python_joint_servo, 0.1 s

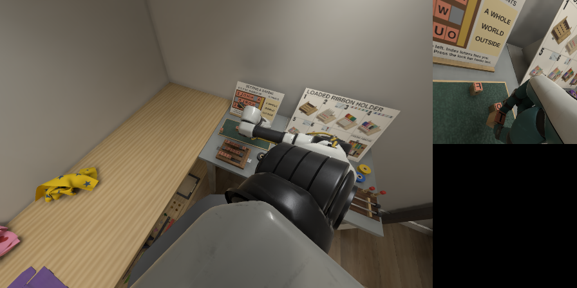R joints -22 56 100 19 -91 119, 255 -599 88, 0 -1 -100, -28 -96 1, 6, tips 15 32 124, 17 61 125, 6 44 63, -10 41 57, -22 41 51. Torso joints 446. Base. Head -44 55. Camera 41 -57 737, 41 -39 -82, -70 -71 0
arm.servo_j([-0.388, 0.976, 1.738, 0.330, -1.586, 2.080])
arm.gripper.move(0.006)
arm.move_thumb(0.015, 0.032, 0.124)
arm.move_index(0.017, 0.061, 0.125)
arm.move_middle(0.006, 0.044, 0.063)
arm.move_ring(-0.010, 0.041, 0.057)
arm.move_little(-0.022, 0.041, 0.051)
torso.move(0.446)
base.move(0.000, 0.000, 0.000)
head.move(-0.775, 0.966)

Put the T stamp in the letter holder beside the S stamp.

arm.servo_j([-0.493, 0.903, 1.952, 0.193, -1.598, 2.011])
arm.gripper.move(0.000)
arm.move_thumb(0.017, 0.047, 0.119)
arm.move_index(0.019, 0.046, 0.120)
arm.move_middle(0.006, 0.045, 0.062)
arm.move_ring(-0.010, 0.043, 0.056)
arm.move_little(-0.022, 0.042, 0.051)
head.move(-0.772, 0.965)
